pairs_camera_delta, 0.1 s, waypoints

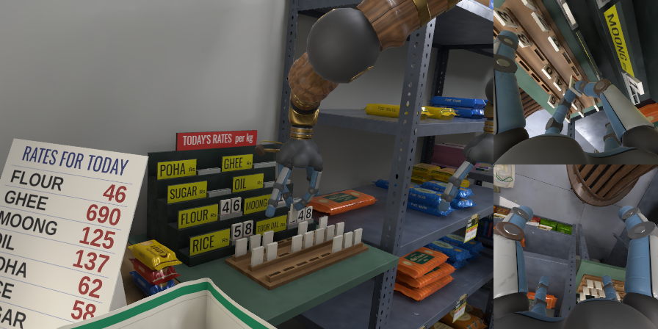R 586 101 968, -6 98 20, -98 -2 -20, 195, tips 0 -110 179, 109 0 179, 0 109 179, -109 0 179. L 131 105 1067, -7 98 21, -81 -18 55, 3, tips 0 11 179, 129 0 170, 0 -11 179, -130 0 171. Base. Camera 436, 7 -98 -20

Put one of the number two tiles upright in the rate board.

R: position x=-1 y=+0 z=+1 rotation rx=+0.1 ry=+0.0 rz=+0.1 | L: position x=+8 y=-34 z=+5 rotation rx=+2.3 ry=-36.7 rz=-7.8 grip=-3 thumb thumb_x=+0 thumb_y=-4 thumb_z=-2 index index_x=-2 index_y=+0 index_z=+2 middle middle_x=+0 middle_y=+6 middle_z=-3 ring ring_x=-7 ring_y=+0 ring_z=-5 | base forward=+0 left=+0 turn_left=+0.0
